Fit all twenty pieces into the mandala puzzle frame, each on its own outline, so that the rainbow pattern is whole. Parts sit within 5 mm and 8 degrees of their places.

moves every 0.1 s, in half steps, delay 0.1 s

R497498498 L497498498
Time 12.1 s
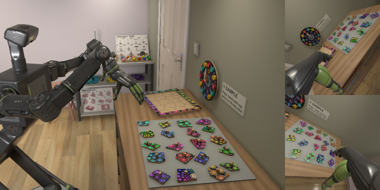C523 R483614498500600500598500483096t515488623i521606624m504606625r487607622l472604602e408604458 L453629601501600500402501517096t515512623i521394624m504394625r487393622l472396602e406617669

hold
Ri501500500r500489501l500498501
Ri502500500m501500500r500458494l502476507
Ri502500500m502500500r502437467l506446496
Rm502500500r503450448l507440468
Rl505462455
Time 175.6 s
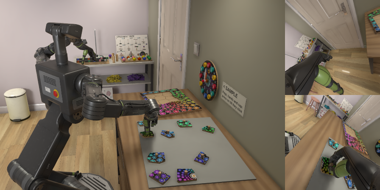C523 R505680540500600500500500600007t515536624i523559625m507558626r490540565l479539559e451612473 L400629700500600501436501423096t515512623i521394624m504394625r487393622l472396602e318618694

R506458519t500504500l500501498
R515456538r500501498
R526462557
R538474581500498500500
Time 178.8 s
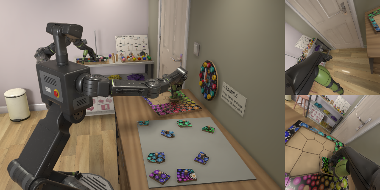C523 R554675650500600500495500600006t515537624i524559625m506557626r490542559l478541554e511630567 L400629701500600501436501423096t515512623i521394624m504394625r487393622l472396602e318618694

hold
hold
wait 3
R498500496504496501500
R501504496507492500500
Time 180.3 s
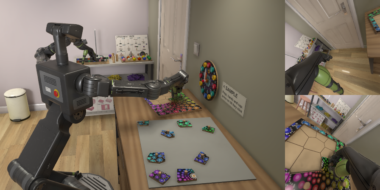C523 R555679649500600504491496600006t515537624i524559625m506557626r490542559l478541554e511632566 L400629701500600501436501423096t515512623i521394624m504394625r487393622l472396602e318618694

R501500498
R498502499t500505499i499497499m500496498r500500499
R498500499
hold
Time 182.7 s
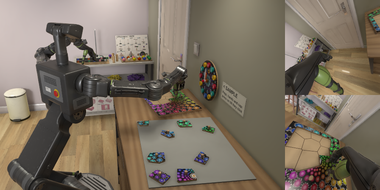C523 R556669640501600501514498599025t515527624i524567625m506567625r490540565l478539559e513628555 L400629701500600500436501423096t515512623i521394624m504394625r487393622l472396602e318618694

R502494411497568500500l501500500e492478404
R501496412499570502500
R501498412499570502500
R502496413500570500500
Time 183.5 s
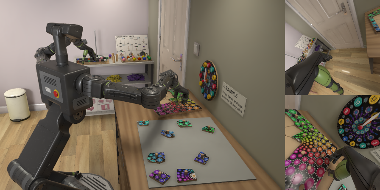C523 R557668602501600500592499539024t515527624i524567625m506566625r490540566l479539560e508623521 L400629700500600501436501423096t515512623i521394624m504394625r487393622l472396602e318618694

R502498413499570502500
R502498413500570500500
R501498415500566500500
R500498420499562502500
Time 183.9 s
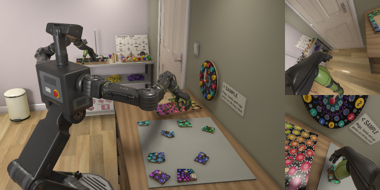C523 R559668581501600500598499483024t515527624i524567625m506566625r490540566l479539560e504622513 L400629701500600500436501423096t515512623i521394624m504394625r487393622l472396602e319618694

R500498434499552502500
R500500448500540500500
R499504467500526500500
R499506480499516502500
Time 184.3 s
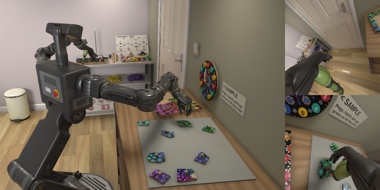C523 R559669570501600501589500454024t515527624i524567625m506566625r490540566l479539560e503622511 L400629700500600501436501423096t515512623i521394624m504394625r487393622l472396602e319618694

R500506490499508502500
R500504497
R497502500
hold
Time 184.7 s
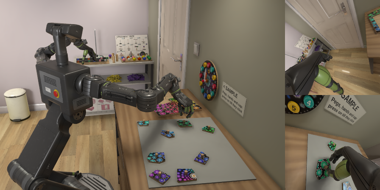C523 R559670568500600500587500450024t515527624i524567625m506566625r490540566l479539560e503622511 L400629700500600501436501423096t515512623i521394624m504394625r487393622l472396602e319618694

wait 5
R499496502
hold
hold
hold
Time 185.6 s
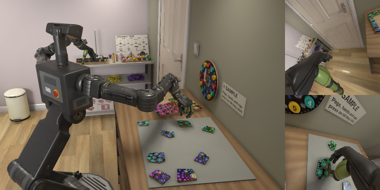C523 R559670569500600500587500451024t515527624i524567625m506566625r490540566l479539560e503622512 L400629700500600501436501423096t515512623i521394624m504394625r487393622l472396602e319618694

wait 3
R496510499
R496522499
R497534498
R497538498
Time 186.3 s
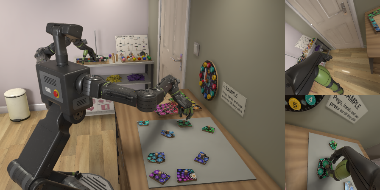C523 R559674569500600500587500451024t515527624i524567625m506566625r490540566l479539560e503623512 L400629700500600501436501423096t515512623i521394624m504394625r487393622l472396602e319618694

R498532499
R498522499
hold
hold
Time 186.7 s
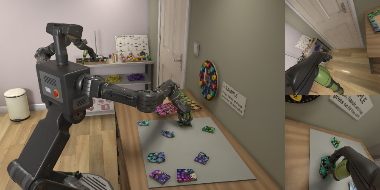C523 R559680569500600500587500451024t515527624i524567625m506566625r490540566l479539560e503624512 L400629700500600501436501423096t515512623i521394624m504394625r487393622l472396602e319618694

hold
R498498499t500510500i500490500m500495500
hold
Rt500504500i500494500m500495500
Rt500503500i500497500m500495500
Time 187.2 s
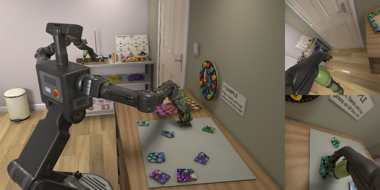C523 R559680568500600500587500451012t515534624i524559626m506563626r490540566l479539560e503624512 L400629700500600501436501423096t515512623i521394624m504394625r487393622l472396602e319618694

Rt500501500m500499500
Rt500504499i499497499m500499499r500500499l500500499
R497492500r500500497l500500498
R497480500t501505499i499496499m500498499l500500497
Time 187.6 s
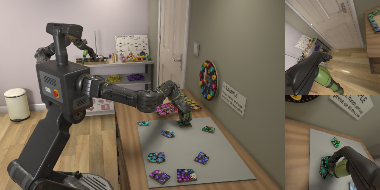C523 R559680568500600500587500451008t515535625i524558626m506560625r490540565l479539559e503624512 L400629700500600501436501423096t515512623i521394624m504394625r487393622l472396602e319618694

R498466506500498500500r500500497
R497456515500494500500r500501498l500501498
R493454534500484500500e507492510
R491460555500474500500r500501499l500501499e513490519
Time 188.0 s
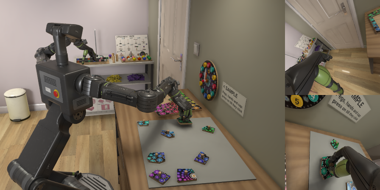C523 R558673571500600500588500453007t515536624i524557626m506559625r490541562l479540556e504623513 L400629700500600501436501423096t515512623i521394624m504394625r487393622l472396602e319618694

R486472578500462500500
R482484602500452500500
R481490614501446498500
R480494615501444498500
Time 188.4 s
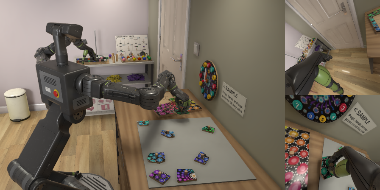C523 R556669586500600500597500477007t515536624i524557626m506559625r490541561l478540555e507622519 L400629700500600501436501423096t515512623i521394624m504394625r487393622l472396602e318618694

R480498615500444500500
R480498615500444500500t501505499r500500499l501500499
R480498615502444501500t501506498i499495498m500498499e517498563
R481498614503446500500r499500499l500500499
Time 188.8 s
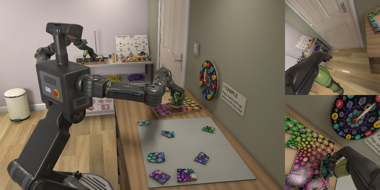C523 R551668615500600499597500524006t515536625i524557626m506559625r490541560l479540555e512624535 L400629701500600501436501423096t515512623i521394624m504394625r487393622l472396602e318618694

R481496614503446500500r499501499l500500499
R481498614502444501500i499496499m500498500
R481498614500444500500
R480498615501444498500
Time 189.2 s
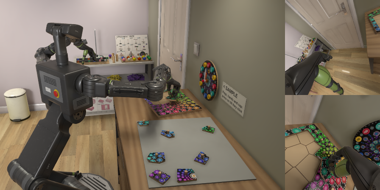C523 R548668637499600499582501557006t514536624i524556626m506558624r490542559l478540554e514624547 L400629701500600501436501423096t515512623i521394624m504394625r487393622l472396602e318618694

R482498612503446500500
R483498608503448500500
R486500593503454500500
R487504577501462498500
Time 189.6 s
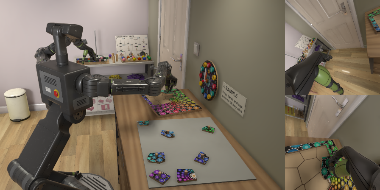C523 R543668664500600500549500587006t514536624i524557626m506558625r490542559l478540554e511626571 L400629701500600501436501423096t515512623i521394624m504394625r487393622l472396602e318618694

R490512552500474500500
R493518531502484501500
R497522515503492500500t502505499
R499524504501496498500t502504499
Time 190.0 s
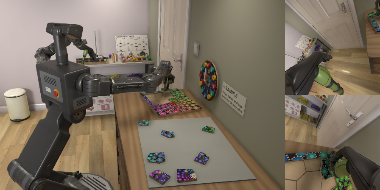C523 R541671674500600500534500594006t514536624i524557626m506558625r490542559l478540554e508628580 L400629701500600500436501423096t515512623i521394624m504394625r487393622l472396602e318618694

R501518498r500500501l500500501
hold
hold
hold
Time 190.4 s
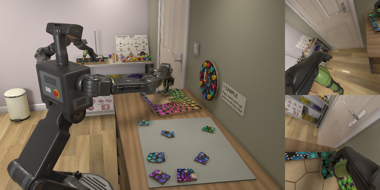C523 R541675675500600500532500595006t515536624i524556626m506558625r490542560l478540555e507630581 L400629701500600501436501423096t515512623i521394624m504394625r487393622l472396602e318618694

hold
hold
R501498496
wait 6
R497500498500502500500
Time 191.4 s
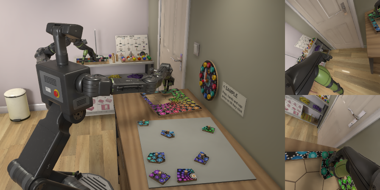C523 R542675675500600500532500595006t515536624i524556626m506558625r490542560l478540555e507630581 L400629701500600500436501423096t515512623i521394624m504394625r487393622l472396602e318618694

R497504498501504498500e501498498
R500508497e501498498
R500508497
R500508497
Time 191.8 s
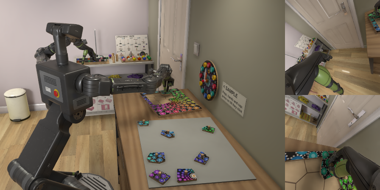C523 R541677675501600500534499594006t515536624i524556626m506558625r490542560l478540555e508629580 L400629701500600500436501423096t515512623i521394624m504394625r487393622l472396602e318618694

R501506498
R503506500
R506504502
R508500506
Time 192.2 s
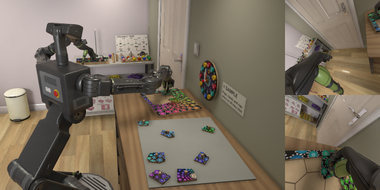C523 R542679675501600500534499594006t515536624i524556626m506558625r490542560l478540555e507630581 L400629701500600501436501423096t515512623i521394624m504394625r487393622l472396602e318618694

R508498506
R507498505
R508498503
R506498502
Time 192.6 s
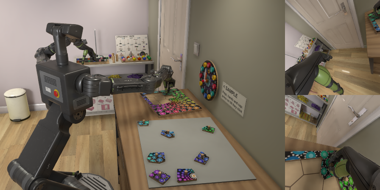C523 R544679677501600500534499594006t515536624i524556626m506558625r490542560l478540555e506631584 L400629701500600500436501423096t515512623i521394624m504394625r487393622l472396602e318618694

R504498501
R503500500i500497499r500499500l501500500
hold
hold
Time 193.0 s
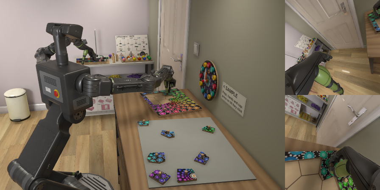C523 R545679677501600500534499594006t515535624i524556626m506557625r490541560l479540555e505631585 L400629701500600501436501423096t515512623i521394624m504394625r487393622l472396602e318618694

Rt501504499i499499500
R498500499t500501500m500500499
Rt500499500i500501500m500501500
Rt500497500i500503500m500504500
Rt500495500i500506500m500506501
Rt500491500i500510500m500508501r500500502l500500502
Rl500499503
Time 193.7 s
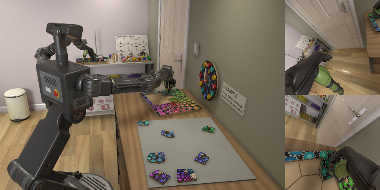C523 R545679677501600500534499594018t515530625i524562626m506564625r490541561l479540555e505631585 L400629701500600500436501423096t515512623i521394624m504394625r487393622l472396602e318618694

Rt500494499r500500502l500498503
Rt500499500r500500502l501499503
Rt500502500r500500502
R500496497r500500502
R500488497
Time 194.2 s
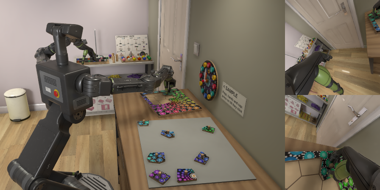C523 R545679677501600500534499594026t515526625i524567626m506567626r490541564l479539559e505631585 L400629701500600500436501423096t515512623i521394624m504394625r487393622l472396602e318618694

R501476496r500499501
R502464487500502500500r500499501
R507456473500504500500
R517460451499508502500
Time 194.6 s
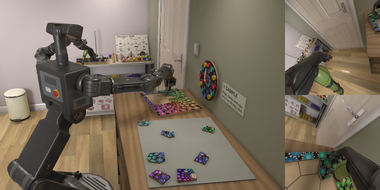C523 R545674676501600500535499594025t515527625i524567626m506567626r490540566l479539559e507628582 L400629701500600500436501423096t515512623i521394624m504394625r487393622l472396602e318618694

R526470428500512503500
R535480402500516500500e527490409
R541488382500518500500e525490395
R543494376499518502500
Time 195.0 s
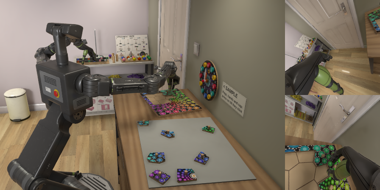C523 R552669659501600500544500590025t515527625i524567626m506567626r490540566l479539559e512626564 L400629701500600500436501423096t515512623i521394624m504394625r487393622l472396602e318618694

R543498374499520502500
R540498377500520500500
R543498376500520500500
R542498378499520502500
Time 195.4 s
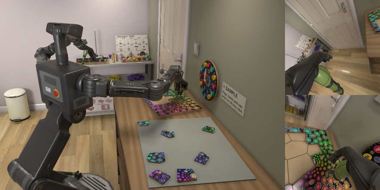C523 R560668635501600500555500583025t515527625i524567626m506567626r490540566l479539559e513626547 L400629701500600500436501423096t515512623i521394624m504394625r487393622l472396602e318618694

R543498376499520502500
R543496376500518500500
R543498376500518500500
R540498377500520500500
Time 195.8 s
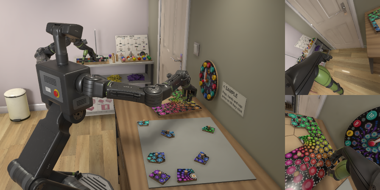C523 R570668609500600500567500575025t515527625i524567626m506567626r490540566l479539559e510625529 L400629700500600501436501423096t515512623i521394624m504394625r487393622l472396602e318618694

R542496378500520500500
R542496378500520500500
R543498376500520500500
R539498383498518499500
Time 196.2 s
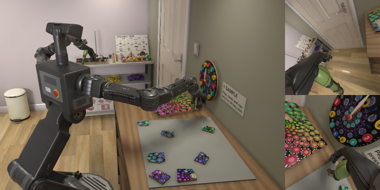C523 R580668583500600500577500564025t515527625i524567626m506567626r490540566l479539559e506624516 L400629700500600501436501423096t515512623i521394624m504394625r487393622l472396602e318618694

R537496389498518499500
R530498409500514500500
R524500428500512500500
R515502454498508499500
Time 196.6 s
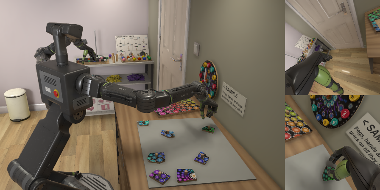C523 R589669557500600500585500553025t515527625i524567626m506567626r490540566l479539559e502622509 L400629700500600501436501423096t515512623i521394624m504394625r487393622l472396602e318618694

R507502473
R501504488500502500500
R501504496
hold
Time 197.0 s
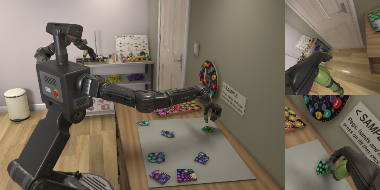C523 R591670552500600500587500550025t515527625i524567626m506567626r490540566l479539559e502622509 L400629700500600501436501423096t515512623i521394624m504394625r487393622l472396602e318618694

R497498500
hold
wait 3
R496496502
R495496504
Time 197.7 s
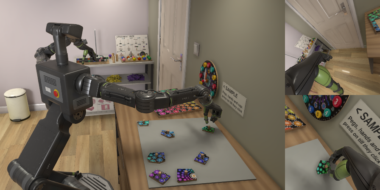C523 R591670552500600500587500550025t515527625i524567626m506567626r490540566l479539559e502622509 L400629700500600501436501423096t515512623i521394624m504394625r487393622l472396602e318618694

hold
R497496500
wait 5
R497508500
R497520500
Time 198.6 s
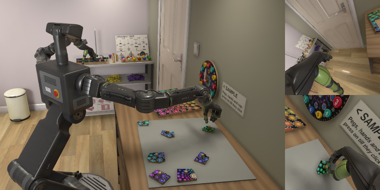C523 R591670552500600500587500550025t515527625i524567626m506567626r490540566l479539559e502622509 L400629700500600501436501423096t515512623i521394624m504394625r487393622l472396602e318618694

R497532500
R500536500
R498532499
R497520500
